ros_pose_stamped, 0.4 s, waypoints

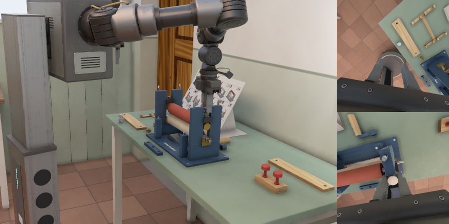R 463 -317 217, 0 1 -100, -19 -98 -1, 23. L 416 332 323, 0 0 -100, 48 -88 0, 43. Base. Camera -504 -1303 582, 60 76 -27, 79 -61 3
right_pose: {position: {x: 0.4627, y: -0.3168, z: 0.2171}, orientation: {x: -0.995, y: 0.098, z: -0.001, w: 0.003}}
right_gripper: {position: 0.0226}
left_pose: {position: {x: 0.4164, y: 0.3319, z: 0.3229}, orientation: {x: 0.969, y: 0.246, z: -0.001, w: 0.002}}
left_gripper: {position: 0.0426}
base: {forward: 0.0000, left: 0.0000, turn_left: 0.000}

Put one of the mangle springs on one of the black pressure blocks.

right_pose: {position: {x: 0.4625, y: -0.3175, z: 0.2167}, orientation: {x: -0.995, y: 0.098, z: -0.001, w: 0.003}}
right_gripper: {position: 0.0346}
left_pose: {position: {x: 0.4166, y: 0.3319, z: 0.3228}, orientation: {x: 0.969, y: 0.246, z: -0.001, w: 0.002}}
